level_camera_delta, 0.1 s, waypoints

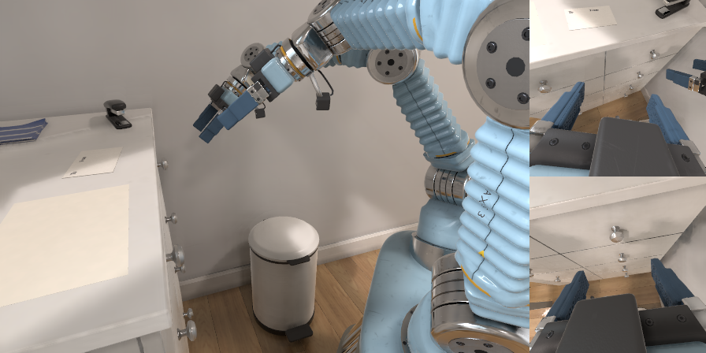R -166 240 788, -67 71 -23, -33 0 94, 94. L -55 140 571, -75 64 15, 19 0 98, 94. Camera 365, -1 43 90, 100 2 0

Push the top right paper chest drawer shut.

done
